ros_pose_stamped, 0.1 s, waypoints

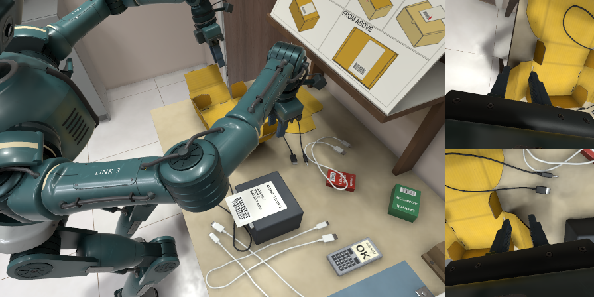R 577 -167 102, 4 12 -99, 5 -99 -12, 32. L 551 165 116, 16 -20 -97, -2 -98 20, 35. Base. Camera 295 -613 624, 19 63 -75, 93 -37 -8
right_pose: {position: {x: 0.5769, y: -0.1674, z: 0.1020}, orientation: {x: -0.998, y: -0.023, z: -0.019, w: 0.061}}
right_gripper: {position: 0.0321}
left_pose: {position: {x: 0.5505, y: 0.1654, z: 0.1156}, orientation: {x: 0.991, y: -0.003, z: 0.081, w: 0.103}}
left_gripper: {position: 0.0348}
base: {forward: 0.0000, left: 0.0000, turn_left: 0.000}

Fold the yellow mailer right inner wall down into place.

right_pose: {position: {x: 0.5922, y: -0.1086, z: 0.0845}, orientation: {x: -0.999, y: -0.025, z: -0.038, w: 0.001}}
right_gripper: {position: 0.0320}
left_pose: {position: {x: 0.5980, y: 0.1211, z: 0.1074}, orientation: {x: 0.983, y: -0.031, z: 0.180, w: 0.035}}
left_gripper: {position: 0.0258}
base: {forward: 0.0001, left: 0.0001, turn_left: 0.000}
